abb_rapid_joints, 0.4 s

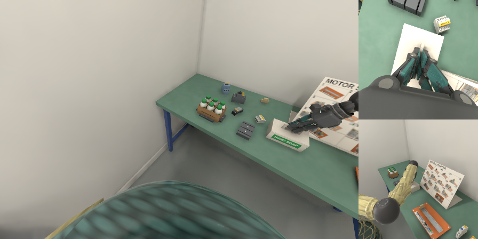R joints 107 76 75 109 111 73 -44, 677 -399 90, 11 40 -91, 96 -28 -1, 5. Torso joints 469. Base. Camera 126 25 558, 65 22 -73, 33 -95 0
MoveAbsJ [107.5,75.8,74.9,108.9,111.2,72.6,-43.9], vmax, fine, tool0;
g_MoveTo 5.1;
Set_torso [469.2];
Set_base [0.0,0.0,0.0];

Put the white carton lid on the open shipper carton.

MoveAbsJ [111.5,74.7,78.4,107.6,114.2,79.0,-41.7], vmax, fine, tool0;
g_MoveTo 0.0;
Set_torso [468.2];
